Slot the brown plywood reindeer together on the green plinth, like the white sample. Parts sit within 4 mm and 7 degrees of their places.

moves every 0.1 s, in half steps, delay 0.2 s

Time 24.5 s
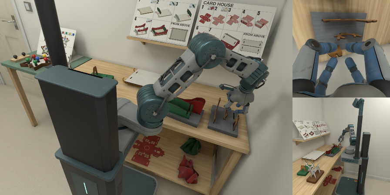C535 R623630429516592537591472531034t500474658i526500657m500527657r474500658e548544389

hold
R500498500
hold
hold
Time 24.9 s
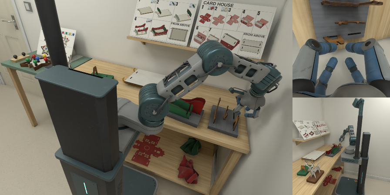C535 R631630425517591537591471530034t500474658i526500657m500527657r474500658e555549387

hold
hold
R500500504
hold
hold
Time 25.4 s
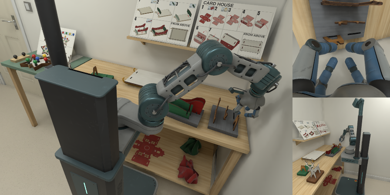C535 R631630425517591537591471530034t500474658i526500657m500527657r474500658e555548387

R498498500
hold
hold
R504528510
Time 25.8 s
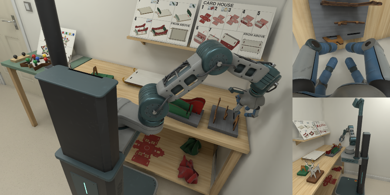C535 R631630425517591537591471530034t500474658i526500657m500527657r474500658e555548387

R507554518502500502500t500506500i496500501m500496501r505500500
R507566520
R506558510t500506500i496500500m500495500r505500500
R502546504t500506500i494500500m500494500r505500500
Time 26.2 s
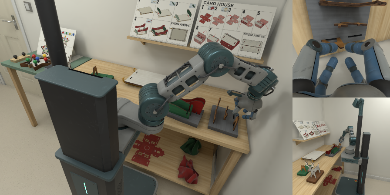C535 R632637428516591538591472530029t500477658i525500658m500525658r476500658e557550388

R500534502t500506500i494500500m500494500r505500500
R500520502t500506500i495500500m500494500r506500500
Rt500506500i494500500m500494500r506500500
R498500500t500501500i494500500m500499500r501500500
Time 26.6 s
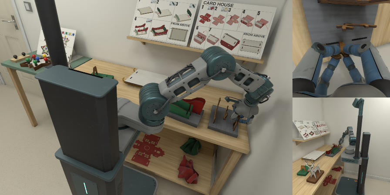C535 R632646428516591538591471530015t500485658i519500658m500519658r482500658e560554390

Rt500500499i494500500
Rt500505497i497500498m500494497r506500497
Rt500510496i491500495m500487494r513500494
Rt500514493i485500490m500481490r519500490
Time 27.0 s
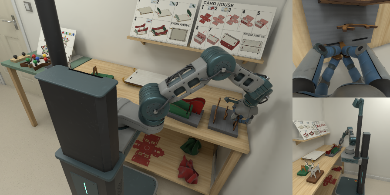C535 R632647428516591538591471530013t500486658i514500659m500518658r483500658e561554390

Rt500514493i482500490m500480489r521500489
R500496500i483500490r520500489
R500476500
R500452500
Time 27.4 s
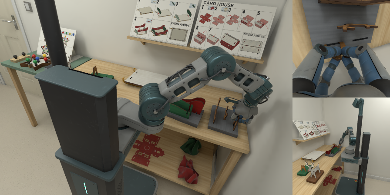C535 R632647428516591538591471530008t500488658i513500657m500515657r485500658e561554390

R494424504500498500500
R482410511e468470495
R461410524500498500500
R439422535500498500500
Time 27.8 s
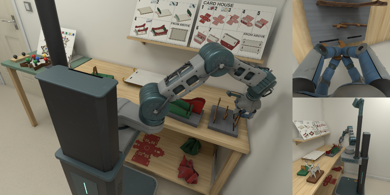C535 R631635429516591538591471530008t500488658i513500657m500515657r485500658e558551390

R422438548
R412452552500496500500
R408464554
R406470554
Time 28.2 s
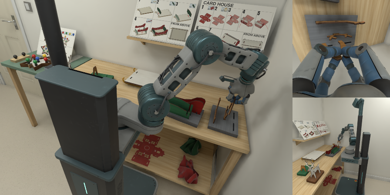C535 R618620437516591538590471531008t500488658i513500657m500515657r485500658e546541391

R404476556500498502500
R404480556500496502500
R404486556
R404488558500496502500
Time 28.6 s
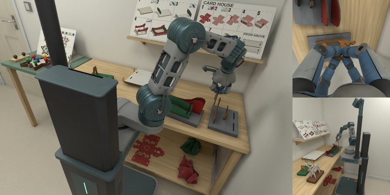C535 R598614448516591538590470533008t500488658i513500657m500515657r485500658e530533392

R403490558e454492492
R402492556m499482490
R402494554500496502500m499482490
R403496558m499482490
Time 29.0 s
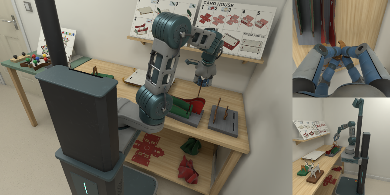C535 R578612461515591538589471534008t500488658i513500657m500515657r485500658e518530392

R404498558500496500500m499481490
R404500556m499482490
R402502556500496502500m499482490
R403502558m498482490
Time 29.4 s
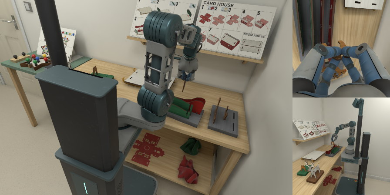C535 R558611472514591539588470536008t500488658i513500657m500515657r485500658e511530390

R403502558498496500500m498482490
R402504556500496500500m498482490
R402506556m498482490
R402506556500498500500m498482490
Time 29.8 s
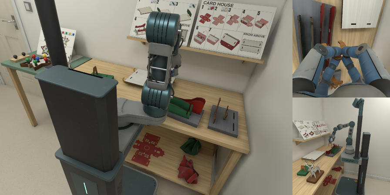C535 R537611484513591539588471539008t500488658i513500657m500515657r485500658e511530392

R403508558500496500500i484499490m498482490
R403510558i484499490m498482490r520499489
R404510556500496500500i484499490m498482490r520499489
R404510556m498482490r520499489
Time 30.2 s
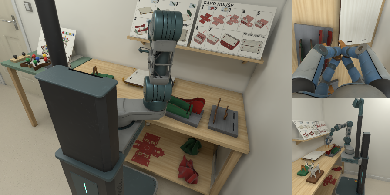C535 R517613497512591539587471540008t500488658i513500657m500515657r485500658e514530402

R402512556500496500500m498482490r520499489
R402514556i484499491m498482490r520499489
R404514556t499513493i484499491m498482490r520499489
R404514556502498500500t499513493i484499491m498482490r520499489
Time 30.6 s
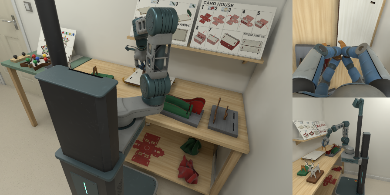C535 R496616508512591539586471542008t500488658i513500657m500515657r485500658e511530418

R404516556502496502500t499513493m498482490r520499489e445518573
R404516556t499513493i484499490m498482490r520499489e441520573
R406518552500496500500t499513493i484499490m498482490r520499489e439520571
R402520556t499513493i484499491m498482490r520499489
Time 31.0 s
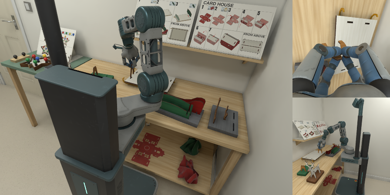C535 R476619521511591539586471543008t500488658i513500657m500515657r485500658e501531435

R404522556502496500500t499513493i484499491m498482490r520499489
R406522554t499513493i484499491m497482490r520499489
R406526556t499513493i484499491m497482490r520499489
R406528556502498500500t499513493i484499491m497482490r520499489
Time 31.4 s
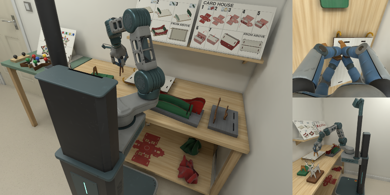C535 R456623532510591539584471545008t500488658i513500657m500515657r485500658e487536450

R408532554502496500500t499513493i484499491m497482490r520499489
R410534552t499513493i484499491m497482490r520499489
R416540550t499513493i484499491m497482490r520499489
R426546543502498502500t499513493i484499491m497482490r520499489
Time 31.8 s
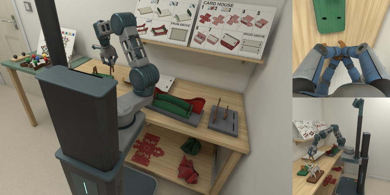C535 R437629544510591540584471546008t500488658i513500657m500515657r485500658e472543464

R451546528t499513493i484499491m497482490r520499489
R475540515t499513493i484499491m497482490r520499489e477532519
R492524506t499513493i484499491m497482490r520499489
R500510502500498500500t499513493i484499491m497482490r520499489
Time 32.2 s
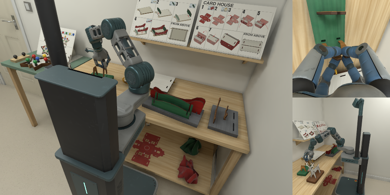C535 R423639552509591540583471547008t500488658i513500657m500515657r485500658e458551474

Rt499513493i484499491m497482490r520499489
Rt499513493i484499491m497482490r520499489
Rt499513493i484499491m497482490r520499489
Rt499513493i484499491m497482490r520499489
Rt499513493i484499491m497482490r520499488
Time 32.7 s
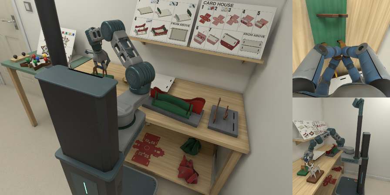C535 R423641552509591540583471548008t500488658i513500657m500515657r485500658e457554475

R500498498t499513493i484499491m497482490r520499488
Rt499513493i484499491m497482490r520499488
Rt499513493i484499491m497482490r520499489
Rt499513493i484499491m497482490r520499489
Rt499513493i484499491m497482490r520499488
Rt499513493i484499491m497482490r520499488
R502502500498502500500t499513493i484499491m497482490r520499488
R504506504496504500500t499513493i484499491m497482490r520499488
R504508504496504500500t499513493i484499491m497482490r520499488
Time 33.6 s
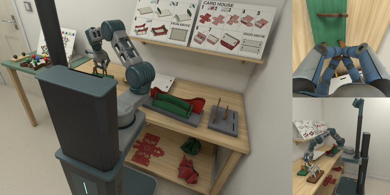C535 R423641552509591540583471548008t500488658i513500657m500515657r485500657e457554475

R502510504t499513493i484499491m497482490r520499488
R500512500t499513493i484499491m497482490r520499488
R500512500t499513493i484499491m497482490r520499488
R500512500t499513493i485499491m497482490r520499488
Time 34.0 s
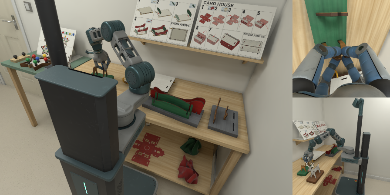C535 R423642552510592538584472546008t500488658i513500657m500515657r485500657e457555476

R500510500t499513493i485499491m497482490r520499488
R500510500t499513493i485499491m497482490r520499488
R500512500t499513493i485498491m497482490r520499488
R502510500t500507496i491499495m498490495r511499494
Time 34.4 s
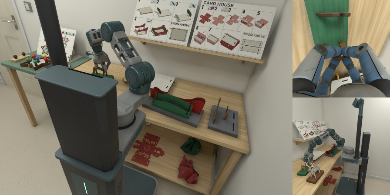C535 R423645552510592538584472546008t500488658i513500657m500515657r485500657e456556477

Rt500501500i499500500m500499500r501500500
Rt500498500i502500500m500502500r498500500
R500502500t500496500i504500500m500504500r496500500
Rt500489499i509500499m500509499r491500499
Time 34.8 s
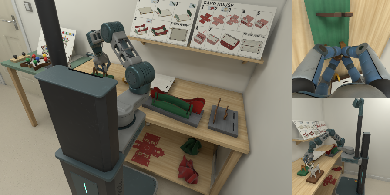C535 R423646552510592538584472546009t500487658i513500657m500515658r484500658e456556477

Rt500485499i514500500m500513499r487500499
Rt500490500i510500501m500508500r492500500
Rt500497500i504500501m500503500r497500500
Rm500499500r501500500
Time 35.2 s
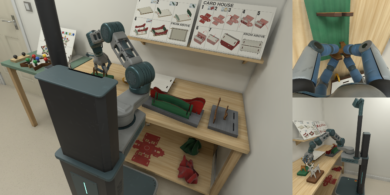C535 R423647552510592538584472546028t500477657i522500657m500524657r476500657e456556477

hold
hold
hold
hold
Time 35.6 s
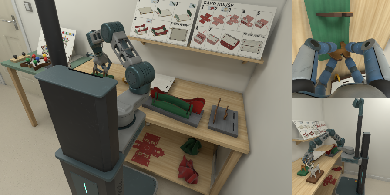C535 R423647552510592538584472546034t500473657i526500658m500527657r473500657e456556477

R500474500
R506448498
R529432487498502500500
R557432473494502500500
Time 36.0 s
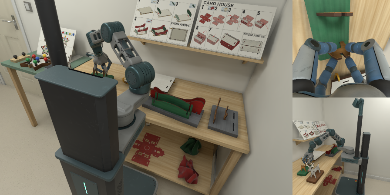C535 R423645552510592538584472546034t500473657i526500658m500526657r473500657e456556477

R578442464494502500500
R590458460494504502500
R596470456494504502500
R600478456494502500500
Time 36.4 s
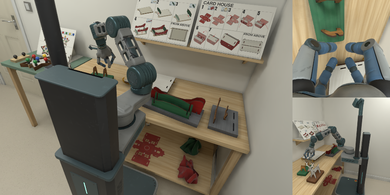C535 R433631548510593536585474546034t500473657i526500658m500526657r473500657e466547471

R602482453492502500500
R602488453492502500500
R602490453492504502500
R600492456
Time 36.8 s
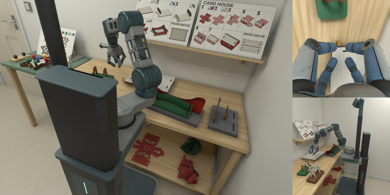C535 R454626538509594532586476545034t500473657i526500658m500526657r473500657e482539460

R600494456494504502500
R600496454492504500500
R602498453492502500500
R602498455492502502500
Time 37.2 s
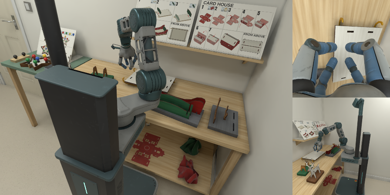C535 R475625529508595528587479544034t500473657i526500658m500526657r473500657e495535449

R602500455492504502500
R600500456492504502500
R600502454494504502500
R602502453494502502500e536502458
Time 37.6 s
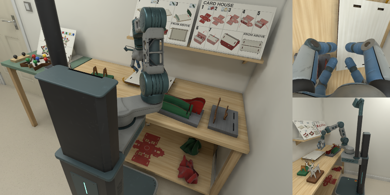C535 R496624519508597523588482544034t500473657i526500658m500526657r473500657e505532439

R602502453492502502500e532504465
R602504455492504502500e529502473
R600504458494504500500e527502475
R600504456494504500500
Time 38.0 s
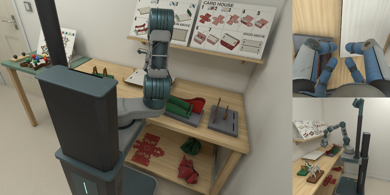C535 R518625509506598519589486543034t500473657i526500658m500526657r473500657e513532431

R602504453494504502500
R602506455494502502500
R602508455494502502500
R600506454494504502500
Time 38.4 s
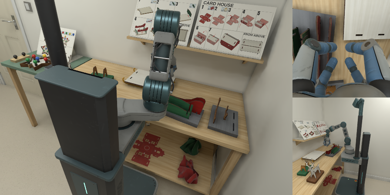C535 R539626499505599514591489541034t500473657i526500658m500526657r473500657e518533426

R600506454494504500500
R600508456494502500500
R600508454494502502500
R602508455494504502500
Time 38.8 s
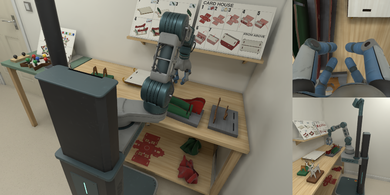C535 R560627489504599510591492540034t500473657i526500658m500526657r473500657e525534424

R600508454494504500500e550526500
R600508456494502500500
R600508454496502500500
R600508456496504500500
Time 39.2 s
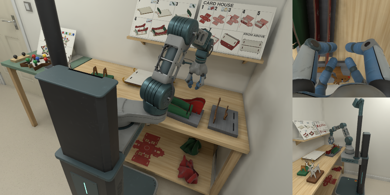C535 R581629480502600506592496538034t500473657i526500658m500526657r473500657e535538425

R600508456494504500500
R600508456
R590508460496502500500
R575504467496502500500
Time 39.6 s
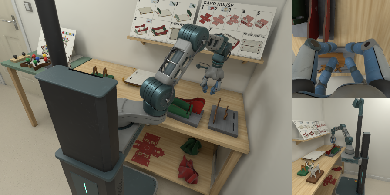C535 R602630470501600502593498537034t500473657i526500658m500526657r473500657e547545426

R543502480
hold
hold
hold
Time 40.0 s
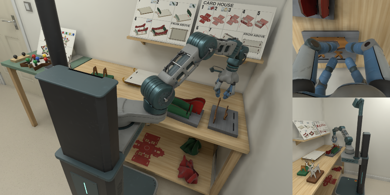C535 R618631463500600500593500536034t500473657i526500658m500526657r473500657e556552427

hold
R502530502
R502560506t500504500i495500500m500496500r504500500
R502572506
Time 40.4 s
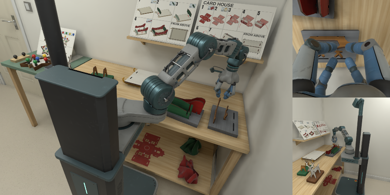C535 R618631463500600500593500536034t500473657i526500658m500526657r473500657e556552427

R500564504t500505500i495500500m500496500r504500500
R498550500t500505500i495500500m500496500r504500500e512522501
R500536502t500505500i495500500m500496500r504500500
R500518500t500505500i495500500m500496500r504500500
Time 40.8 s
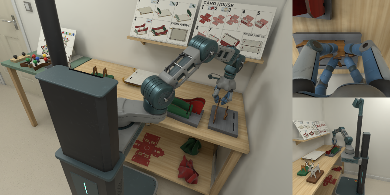C535 R618645464500600500593500536026t500478657i522500658m500523657r477500657e559556429

Rt500505500i495500500m500496500r504500500
R500500500t500505500i495500500m500496500r504500500
Rt500505500i494500500m500496500r505500500
Rt500502499i496500498m500497499r503500499
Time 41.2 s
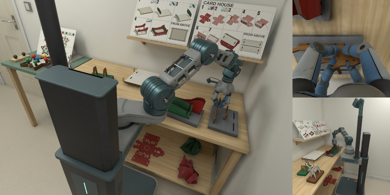C535 R618649464500600500593500536015t500484657i516500658m500518657r482500657e560558429

Rt500505496i490500494m500490495r510500495
Rt500510494i484500490m500483491r516500491
R500488500t500511494i483500490m500483490r517500490
R498464500t500510495
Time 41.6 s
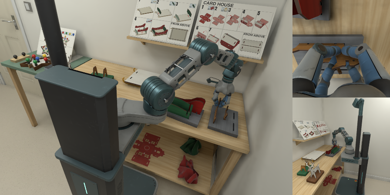C535 R618649464500600500593500536011t500486657i513500658m500517657r483500658e560558429

R498434500500502500500t500509495
R496410500500504500500
R482400505500508500500
R458402512500512502500
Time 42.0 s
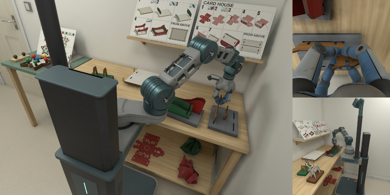C535 R618642464500600500594500535009t500487656i512500657m500515656r485500656e558555428

R433414517498516502500
R415430522498518502500
R403444526500518500500e435456483
R397456529500518500500e435462481
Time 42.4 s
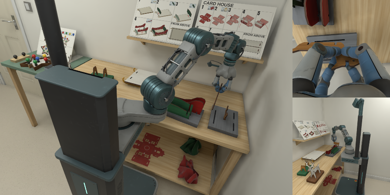C535 R610623466500600500596500527009t500488656i512500657m500515656r485500656e550546427

R393464531500520502500e439466485
R391470535498520502500e441470489
R392476537498520502500
R392480537500520502500
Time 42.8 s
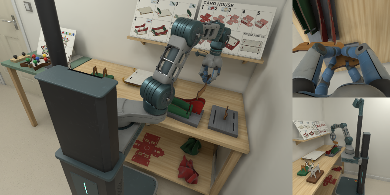C535 R589612471501600500599499514009t500488656i512500657m500515656r485500656e536537423

R390484539500520502500
R392486541500520502500
R392490541500522502500
R392492541500522502500
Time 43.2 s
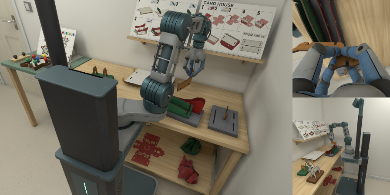C535 R567608479501600500600499499009t500488656i512500657m500515656r485500656e525532421

R392492543500522502500
R394494545500522502500
R394496545500522502500
R396498547500522502500
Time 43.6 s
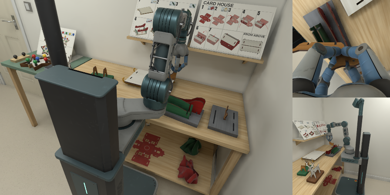C535 R544606488501600500599499483009t500488656i512500657m500515656r485500656e517530422

R396500547500522502500
R396500549500522502500e484504539
R396502549500522500500e482506545
R396502549500522500500
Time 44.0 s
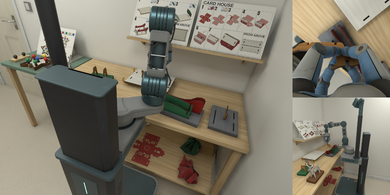C535 R522606498500600500595500467009t500488656i512500657m500515656r485500656e512530427

R396504551500520502500
R398506553500520502500
R400508554500522500500
R398508555500522500500
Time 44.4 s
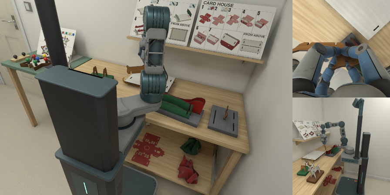C535 R500606508500600499588499453009t500488656i512500657m500515656r485500656e507531437

R398510555500522500500
R400510554502520502500
R402512556502520502500
R403514558502520500500
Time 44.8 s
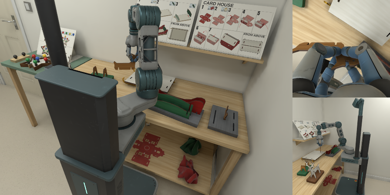C535 R479608519501600499580499439009t500488656i512500657m500515656r485500656e498533452

R403516558502520500500
R403518560502520500500e439536569
R405520560500518500500e435540571
R409524562500518502500
